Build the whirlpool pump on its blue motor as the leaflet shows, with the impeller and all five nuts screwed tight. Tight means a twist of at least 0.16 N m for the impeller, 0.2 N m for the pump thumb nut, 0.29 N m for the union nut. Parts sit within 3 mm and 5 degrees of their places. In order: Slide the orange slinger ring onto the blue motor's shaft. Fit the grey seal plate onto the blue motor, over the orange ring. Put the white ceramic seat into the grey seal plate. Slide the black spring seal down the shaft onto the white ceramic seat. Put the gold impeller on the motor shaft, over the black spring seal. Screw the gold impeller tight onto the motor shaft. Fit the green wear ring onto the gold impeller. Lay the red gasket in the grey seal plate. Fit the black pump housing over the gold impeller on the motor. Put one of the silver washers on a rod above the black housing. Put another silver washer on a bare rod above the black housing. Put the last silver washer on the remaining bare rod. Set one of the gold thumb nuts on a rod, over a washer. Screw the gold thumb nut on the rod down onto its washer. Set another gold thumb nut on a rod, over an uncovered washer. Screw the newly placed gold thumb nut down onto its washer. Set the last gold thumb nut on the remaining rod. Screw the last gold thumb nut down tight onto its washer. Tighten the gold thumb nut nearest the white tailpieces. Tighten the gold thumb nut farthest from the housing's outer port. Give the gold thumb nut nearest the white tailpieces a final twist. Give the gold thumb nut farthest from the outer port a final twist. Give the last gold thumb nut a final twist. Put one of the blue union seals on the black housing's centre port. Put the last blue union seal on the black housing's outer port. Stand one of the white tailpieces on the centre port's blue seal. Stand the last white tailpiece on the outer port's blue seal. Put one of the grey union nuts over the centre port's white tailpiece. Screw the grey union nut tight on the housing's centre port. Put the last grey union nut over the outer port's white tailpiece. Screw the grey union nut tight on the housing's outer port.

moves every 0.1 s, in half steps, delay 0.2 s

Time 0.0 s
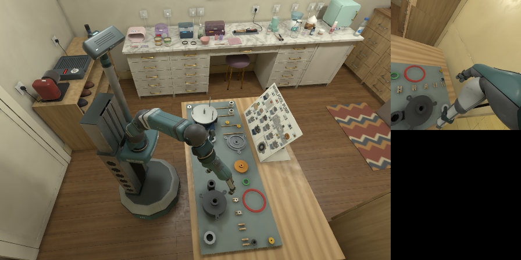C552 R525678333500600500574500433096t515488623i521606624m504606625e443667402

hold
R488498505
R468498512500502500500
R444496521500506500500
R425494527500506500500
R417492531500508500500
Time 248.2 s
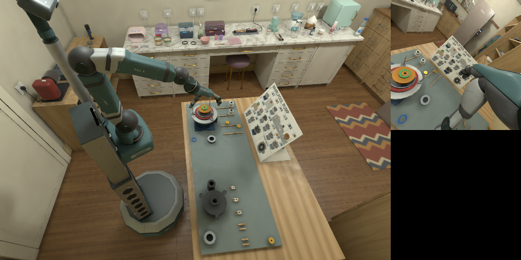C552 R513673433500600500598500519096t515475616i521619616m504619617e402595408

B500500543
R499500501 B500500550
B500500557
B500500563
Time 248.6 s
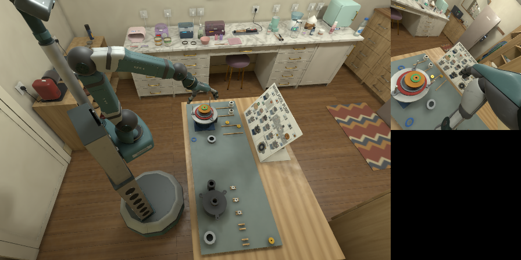C552 R509673444500600500596500529096t515475616i521619616m504619617e402595408

B500500568
B500500573
B500500577
B500500579
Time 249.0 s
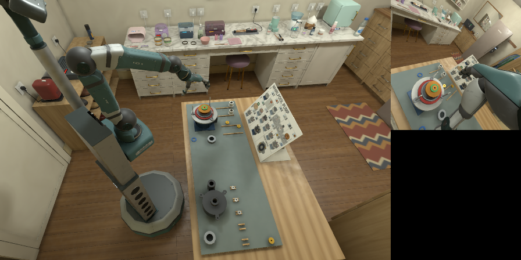C552 R499673463500600500589500546096t515475616i521619616m504619617e401595408

B500500580
B500500581
R499500501 B500500581
B500500580
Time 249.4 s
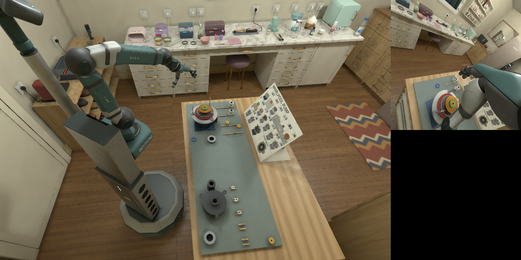C552 R482673484500600500575500566096t515475616i521619616m504619617e400595407

B500500578
B500500574
B500500570
B500500565
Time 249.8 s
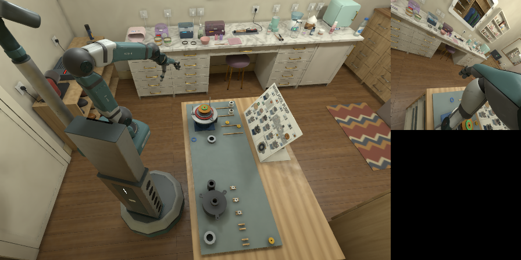C552 R460674501500600500557500582096t515475616i521619616m504619617e399595406

R500500500 B500500559
B500500553
B500500546
B500500537
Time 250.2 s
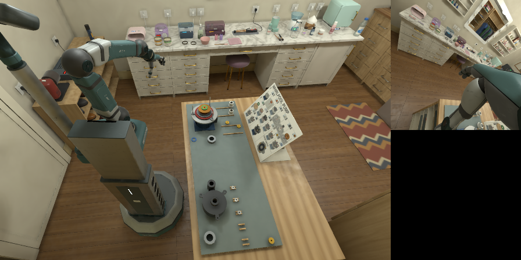C552 R439674511500600500539500592096t515475616i521619616m504619617e398595405

R503500500 B500500529
B500500520
B500500512
B498500504
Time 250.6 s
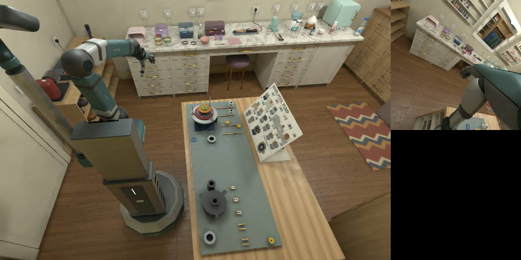C552 R426674514500600500528500596096t515475616i521619616m504619617e398595404

B489500500
B474500499
B460500500
B450500500
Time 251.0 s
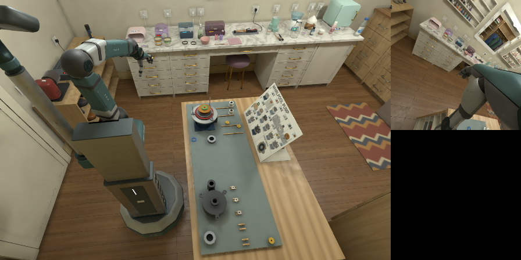C552 R424674514500600500526500597096t515475616i521619616m504619617e398595402

B444500500
B442500500
B445500500
B451500500
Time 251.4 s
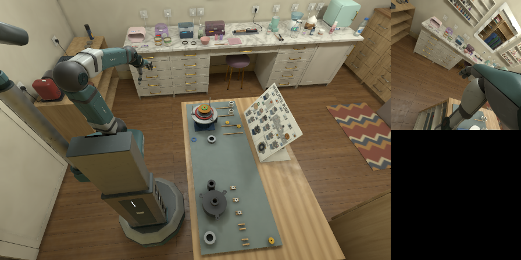C552 R427674493500600500526500597096t515475616i521619616m504619617e400595382

B461500500
B475500500
B489500499
B498500492
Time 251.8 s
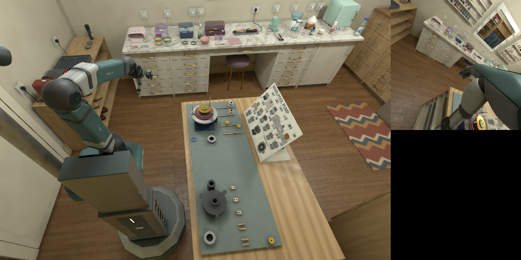C552 R429673471500600501526499597096t515475616i521619616m504619617e403595361

B501500479
R503500500 B501500464
B500500452
B500500441
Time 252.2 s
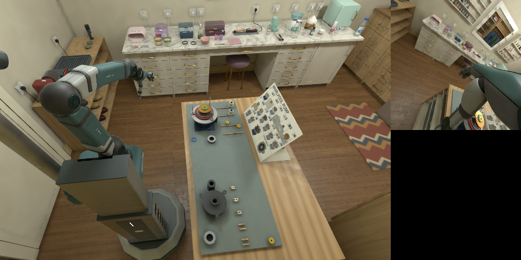C552 R433674468500600500529500596096t515475616i521619616m504619617e404595358

R500500500 B500500433
R501500499 B500500429
B500500428
B500500430
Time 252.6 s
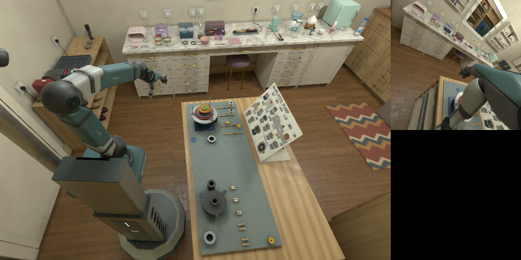C552 R452674462500600500545500589096t515475616i521619616m504619617e404595359

B500500436
B500500445
B500500456
R500500500 B500500468
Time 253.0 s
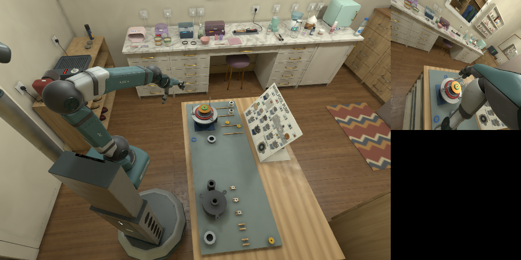C552 R471674452500600500561500579096t515475616i521619616m504619617e405595360

B500500483
hold
R499500501
hold
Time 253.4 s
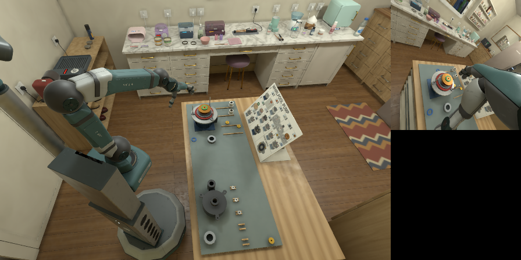C552 R482674444500600500570500571096t515475616i521619616m504619617e405595361

hold
hold
hold
Rt500501501i500498501m500499501
Rt501505503i500494504m500496503
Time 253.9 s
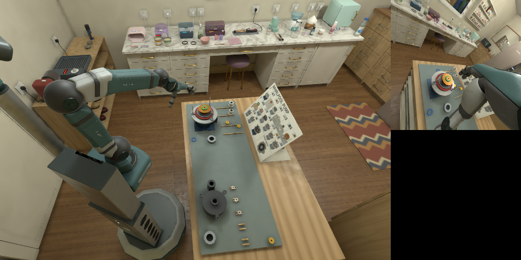C552 R482674444500600500570500571096t515475616i521619616m504619617e405595361

Rt502509506i500490507m500492506
Rt503510506i500489506m500489507
Rt500509504i500492504m500491505
hold
Rm500498501
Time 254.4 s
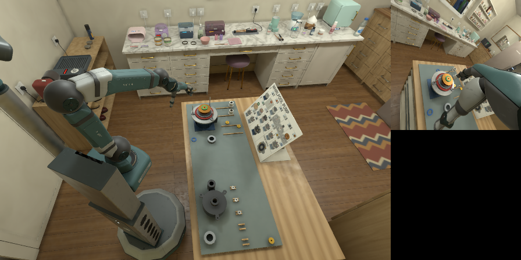C552 R482674444500600500570500571096t517484622i521609623m504610623e405595361

hold
hold
R514510482499504499500t499514501i500487501m500491500
R531524462497508497500t499518501i500483501m500488500
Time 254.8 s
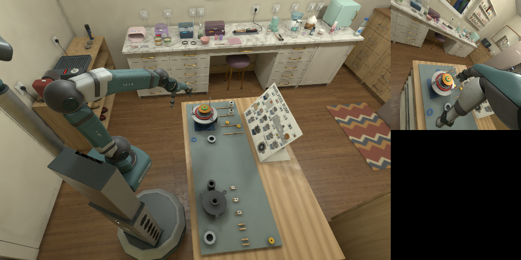C552 R482674444500600500570500571096t516488623i521606624m504607625e405595361

R544534445496510496500t500517501i500486501m500488500
R555540432493514495500t500514500i500488500m500488500
R560546426493516495500t500507500i500489500m500488500
R563546423492514494500t500506500i500496500m500488500
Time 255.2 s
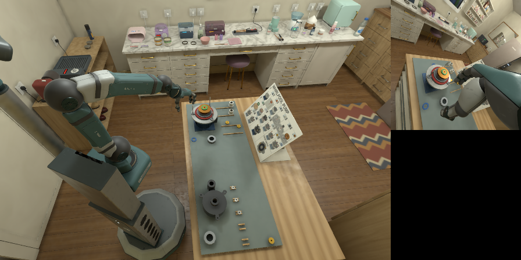C552 R489679435503600498574500567071t515506624i521590625m504594625e405595362

R564546419492514494500i500496500m500495500
R564544419492514494500t500503500m500495500
R564546419492514494500t500502500i500497500m499500500
R563548417492514494500m500497500
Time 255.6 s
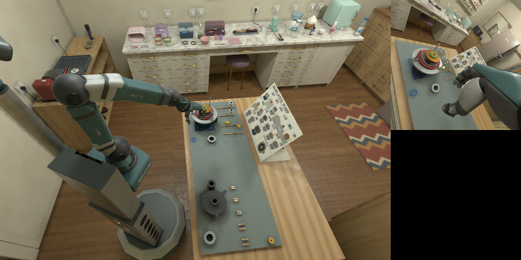C552 R502689420505600492582500558054t515513624i521581625m504582625e409594367

R557548414492514494500t500503500i500497500m500499500
R551546409492514494500t500499500i501500500m501500500
R541544405492514494500t500499500m500499500
R534544403490514495500i500501500
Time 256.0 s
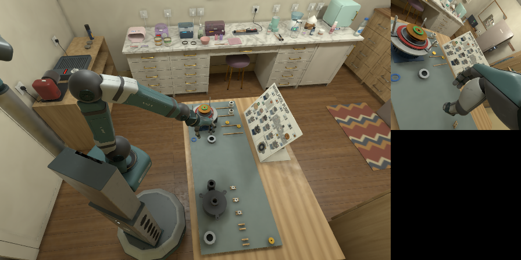C552 R513698405508599487586500550050t515515624i521579625m504580625e418594372

R526546400490514495500
R519546398490514495500
R513544397492516497500
R510542397492516497500
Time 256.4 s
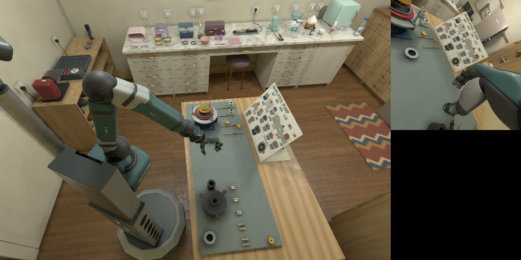C552 R521709383509597479592500540050t515514624i521579625m504579625e428595372

R509542396490516495500
R509542396490516495500
R509544396490514498500
R509544396490514498500
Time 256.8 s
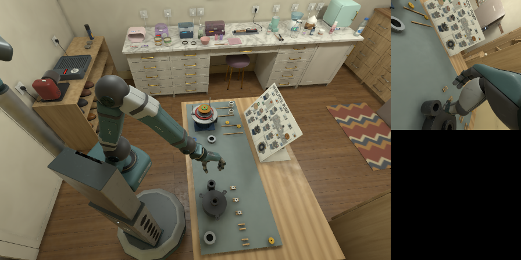C552 R523719362508596473596500528051t515514624i521579625m504579625e437597369

R509540401490514498500
R505536410492512500500
R504528429493510498500
R503518452496506498500
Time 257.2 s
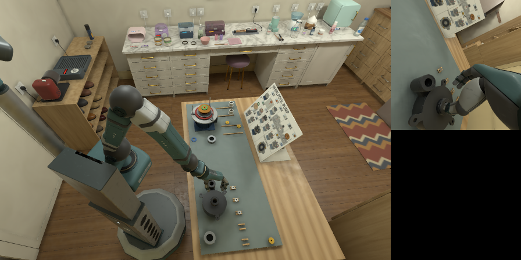C552 R525727344506594467598500519051t515514624i521579625m504579625e449601363

R500508473
hold
hold
R499500499500500500500
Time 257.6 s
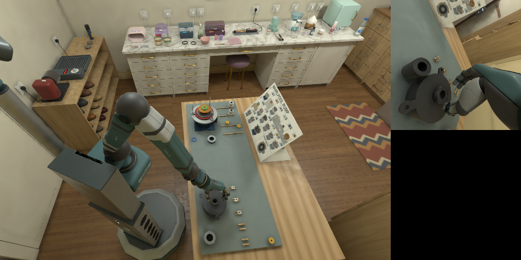C552 R526731333505593464599500514051t515514624i521579625m504579625e453604358

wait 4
R499500501
hold
hold
hold
R494512505
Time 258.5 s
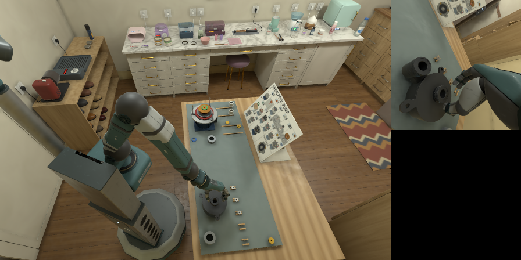C552 R525731333505593463599500514051t515514624i521579625m504579625e453604358

R491524511500498500500
R495530510
R497528505
R497522503
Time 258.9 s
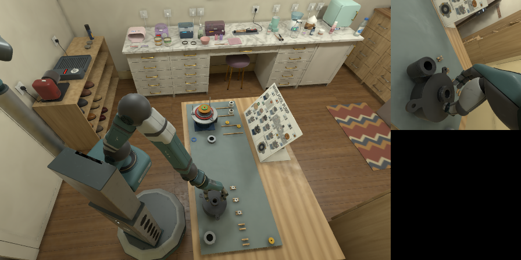C552 R524734334505593463599500515051t515514624i521579625m504579625e455605358

R499516501
hold
hold
hold
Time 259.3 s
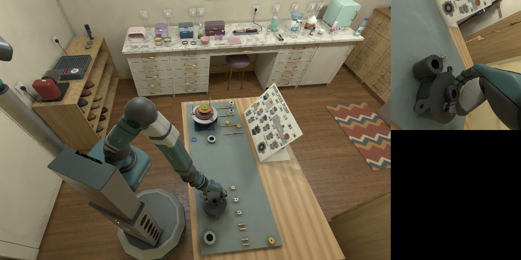C552 R524739335505593464599500515051t515514624i521579625m504579625e459608356

R500500500
Rt500505500i500495500m500495500
hold
Ri500495500m500495500
Rt500504500i500495500m499500500
Rt500504500i500495500m500501500
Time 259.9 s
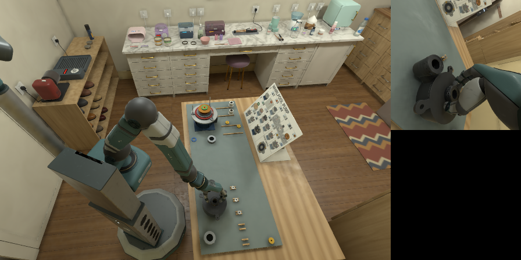C552 R524739335505593464599500515044t515517624i521576625m504576625e459608356

Ri501500500
Rt500503501i500501500
Rt500503501
Rt500504500
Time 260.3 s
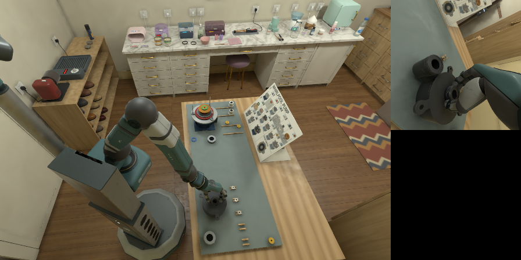C552 R524739335506593464599500515039t515521624i521573626m504576625e459608356

Rt500501500i500498500
Rt500509498i500493499m500496499
Rt501518495i500487497m500493498
Rt502524493i499484496m500491498
hold
Rt502524492i499484496m500491498
Rt502526492i499483496
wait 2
R495498494503506500500
R489498488508512500500
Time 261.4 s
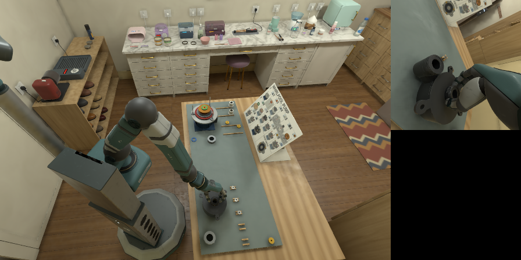C552 R524739335505593464599500515034t515525624i521572625m504575625e460608356

R491498490514520501500
R496498493520524501500
R502498496521526500500
R502498496520526498500
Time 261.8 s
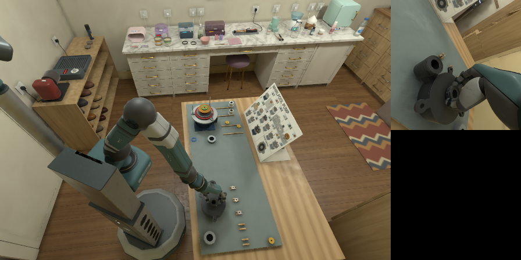C552 R522739333501596471600500504033t515526624i521572625m504575625e459607356

R500498494520528498500
R500498494520528498500
R500498494519528497500t505525492
R498498494519528494500
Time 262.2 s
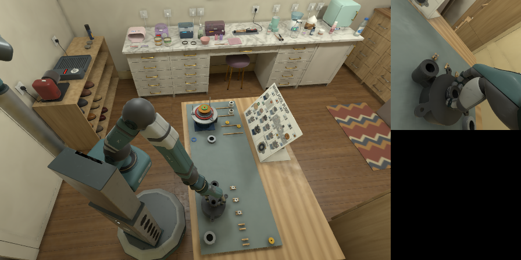C552 R523739333498599486599500484033t513526624i521572625m504576625e458607355

R498498494519530494500
R499498496519530494500
R499498496517528493500
R497498497517528493500
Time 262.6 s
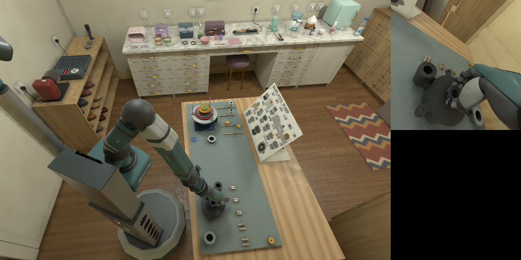C552 R523739333500600501593500463033t514525624i521571625m504575625e458607354

R496498496518528490500
R496498496516528488500
R497498497516528488500
R497498497518528487500t505525492
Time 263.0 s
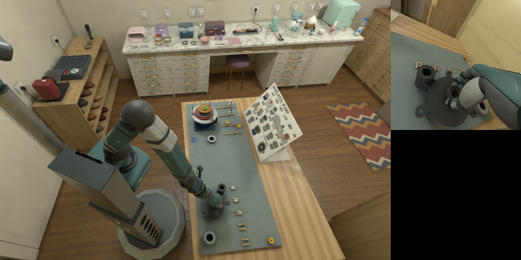C552 R523739333509599513583500445033t514526624i521571625m504575625e458607353

R496498498516526485500
R496498498514524485500
R497498500511518488500
R499500501509512492500
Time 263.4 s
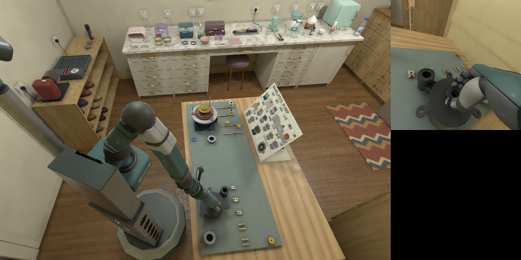C552 R522739332520596521572500431033t516526624i521571625m503575625e458608352

R499498501504508496500
Rt502519495i499488497m501493499
Rt500506499i500497500m500498500
Rt498495501i500505501m500501500
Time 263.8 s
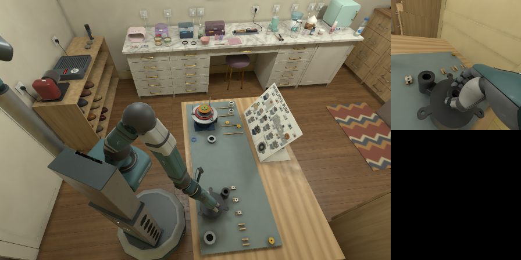C552 R522739332529593524564500423029t518528624i521569625m503575625e459608351

R500500500500500500500t497488502i501512502m500504500
Rt498488501i500510501m500506500
Rt499487500i500508500m500507500
Rm500502500
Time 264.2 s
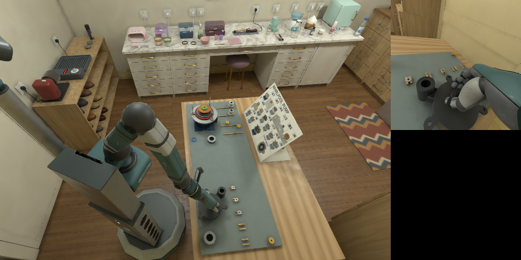C552 R522738332529593524564500423032t517527624i521571626m504576625e458608351

Rt499494500
hold
hold
hold
hold
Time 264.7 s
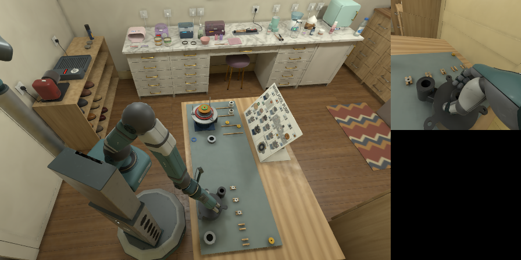C552 R522739332529593524564500423050t515514625i521579626m504580625e458608351

R500500500496494504500
R500500500491488508500
R500498500489482512500
R500498500486478515500
R500498500484474515500
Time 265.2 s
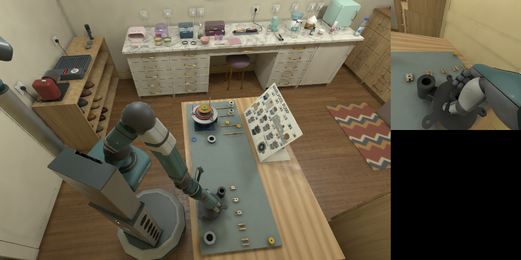C552 R522739332524595522569500428051t515514625i521579626m504580625e458608352

R501498501482474513500
R501500501484474512500
R499500501484472512500
R499500501482472510500
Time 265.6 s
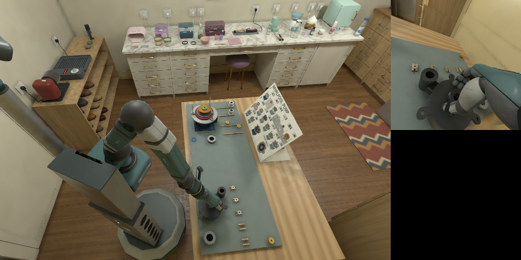C552 R522738332510599514582500442051t515514625i521579626m504580625e457607352

R499500501482472510500
R499500501483472507500
R499500501483472507500
R499500501481472506500
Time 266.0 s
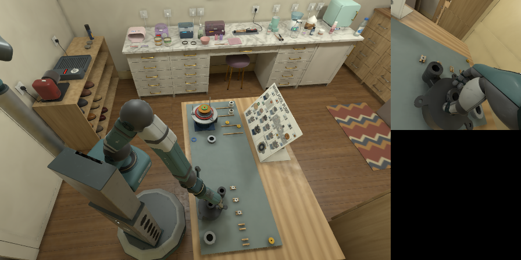C552 R521739331500600501592500461051t515514625i521579626m504580625e457607353

R499500501481472506500
R497500503481474503500
R497500503480474502500
R496502501479472503500
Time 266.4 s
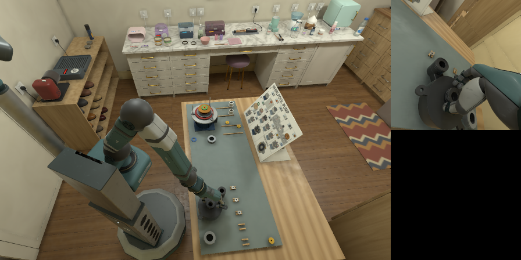C552 R520739331497599487598500481051t515514625i521579626m504580625e457607354

R496502501479474503500
R494502502479476500500
R494502502480478499500
R496502501483482499500
